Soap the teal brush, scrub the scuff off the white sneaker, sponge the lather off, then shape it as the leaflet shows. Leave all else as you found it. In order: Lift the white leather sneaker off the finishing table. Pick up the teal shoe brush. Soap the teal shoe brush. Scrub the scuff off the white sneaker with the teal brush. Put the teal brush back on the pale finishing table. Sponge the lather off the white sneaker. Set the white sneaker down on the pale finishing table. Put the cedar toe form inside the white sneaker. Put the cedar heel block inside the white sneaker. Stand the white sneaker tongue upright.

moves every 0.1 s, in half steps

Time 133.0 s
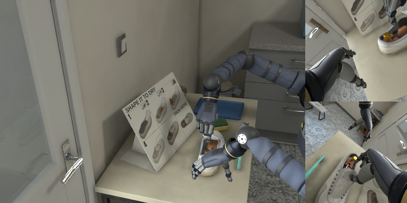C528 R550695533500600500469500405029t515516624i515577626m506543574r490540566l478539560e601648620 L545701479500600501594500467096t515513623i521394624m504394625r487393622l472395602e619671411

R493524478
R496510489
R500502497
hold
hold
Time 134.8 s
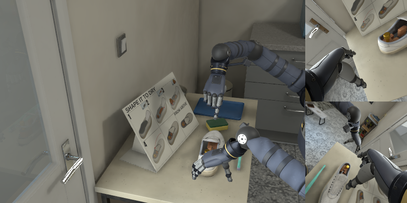C528 R556663530500600500468500405071t515488623i515604624m506543574r490540566l478539560e607634615 L545701479501600501594500467096t515513623i521394624m504394625r487393622l472395602e619671411

R503488500
R500496500
hold
hold
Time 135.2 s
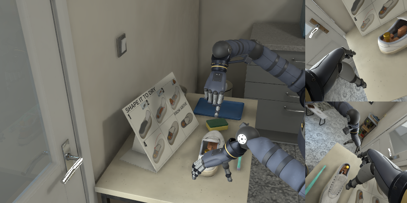C528 R556660530500600500469500405071t515488623i515603624m506543574r490540566l478539560e607633614 L545701479501600501594500467096t515513623i521394624m504394625r487393622l472395602e619671411

hold
hold
hold
hold
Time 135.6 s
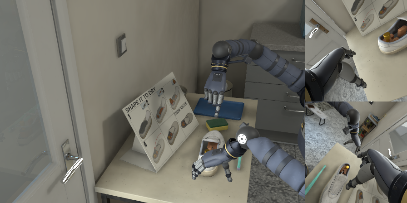C528 R556660530500600500469500405071t515488623i515603624m506543574r490540566l478539560e607633614 L545701479501600501594500467096t515513623i521394624m504394625r487393622l472395602e619671411

hold
hold
hold
hold
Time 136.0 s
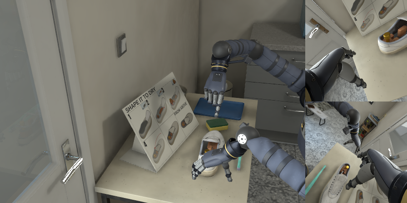C528 R556660530500600500469500405071t515488623i515603624m506543574r490540566l478539560e607633614 L545701479501600501594500467096t515513623i521394624m504394625r487393622l472395602e619671411

done
